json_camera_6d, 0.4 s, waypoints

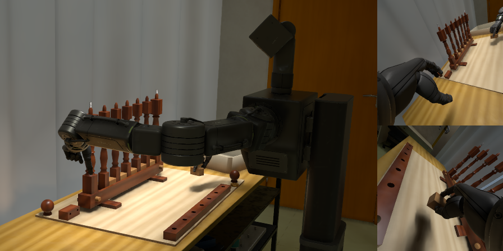R 49 181 2062, -24 97 3, -73 -16 -66, 4, tips 14 39 102, 19 78 107, 5 34 54, -9 33 56, -18 33 50. L -282 109 1395, 13 84 52, 45 42 -79, 54, tips 13 -6 105, 20 -72 106, 5 -72 105, -8 -34 55, -18 -33 50. Base. Camera 658, 4 -98 -19
{"right": {"position": [0.049, 0.181, 2.062], "rotation": [0.634, 0.184, -0.751, -0.735, -0.161, -0.659], "gripper": 0.004, "thumb": [0.014, 0.039, 0.102], "index": [0.019, 0.078, 0.107], "middle": [0.005, 0.034, 0.054], "ring": [-0.009, 0.033, 0.056], "little": [-0.018, 0.033, 0.050]}, "left": {"position": [-0.282, 0.109, 1.395], "rotation": [0.882, -0.339, 0.327, 0.453, 0.419, -0.787], "gripper": 0.054, "thumb": [0.013, -0.006, 0.105], "index": [0.020, -0.072, 0.106], "middle": [0.005, -0.072, 0.105], "ring": [-0.008, -0.034, 0.055], "little": [-0.018, -0.033, 0.050]}, "base": [0.000, 0.000, 0.000]}

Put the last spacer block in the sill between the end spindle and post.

{"right": {"position": [-0.073, 0.195, 1.944], "rotation": [0.150, 0.218, -0.964, -0.922, -0.322, -0.216], "gripper": 0.000, "thumb": [0.018, 0.055, 0.094], "index": [0.018, 0.064, 0.108], "middle": [0.005, 0.033, 0.054], "ring": [-0.009, 0.033, 0.056], "little": [-0.018, 0.033, 0.049]}, "left": {"position": [-0.283, 0.109, 1.395], "rotation": [0.882, -0.339, 0.327, 0.453, 0.419, -0.787], "gripper": 0.054, "thumb": [0.013, -0.006, 0.105], "index": [0.020, -0.072, 0.106], "middle": [0.005, -0.072, 0.105], "ring": [-0.008, -0.034, 0.055], "little": [-0.017, -0.033, 0.050]}, "base": [0.000, 0.000, 0.000]}
